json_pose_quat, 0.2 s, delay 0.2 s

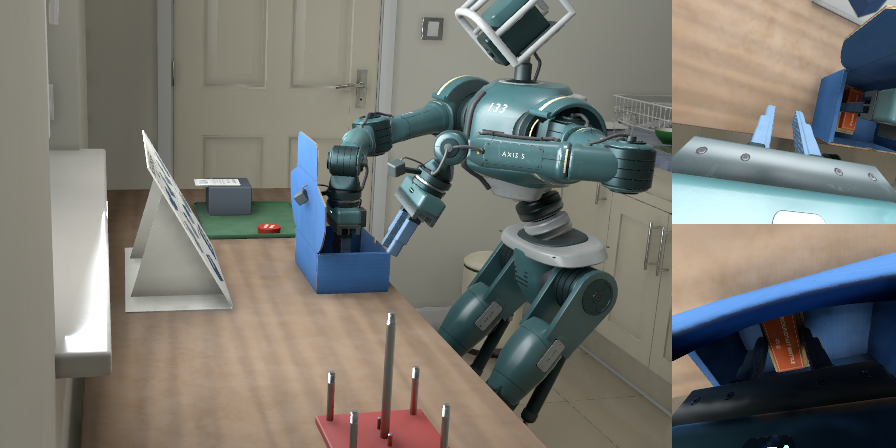R 498 136 839, 0 -1 -100, -13 -99 1, 48. L 474 329 928, 43 -17 -88, -12 -98 13, 26. Base. Camera 1149 1816 1376, -34 -91 -25, -94 34 4
{"right": {"position": [0.498, 0.136, 0.839], "rotation": [0.003, 0.998, -0.065, 0.000], "gripper": 0.048}, "left": {"position": [0.474, 0.329, 0.928], "rotation": [0.078, 0.970, -0.041, 0.227], "gripper": 0.026}, "base": [0.000, 0.000, 0.000]}

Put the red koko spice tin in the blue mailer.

{"right": {"position": [0.496, 0.136, 0.848], "rotation": [0.003, 0.998, -0.065, 0.002], "gripper": 0.056}}
